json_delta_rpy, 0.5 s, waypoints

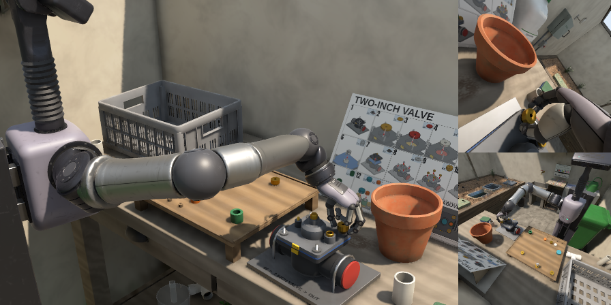R 533 -407 123, 0 1 -100, 45 -90 -1, 27, tips 12 19 104, 19 58 105, 5 59 105, -8 34 53. Base. Camera -179 -1133 768, 47 78 -42, 85 -53 -4

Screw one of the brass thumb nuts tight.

{"arm": {"position": {"x": -0.5, "y": 0.0, "z": 0.8}, "rotation": {"roll": -0.3, "pitch": -0.6, "yaw": 29.3}, "grip": 0.08, "thumb": {"thumb_x": 0.5, "thumb_y": 5.9, "thumb_z": 0.7}, "index": {"index_x": 0.8, "index_y": -5.5, "index_z": 0.9}, "middle": {"middle_x": 0.0, "middle_y": -5.0, "middle_z": 0.0}, "ring": {"ring_x": 0.0, "ring_y": 0.0, "ring_z": 2.0}}, "base": {"forward": -0.1, "left": 0.0, "turn_left": 0.0}}
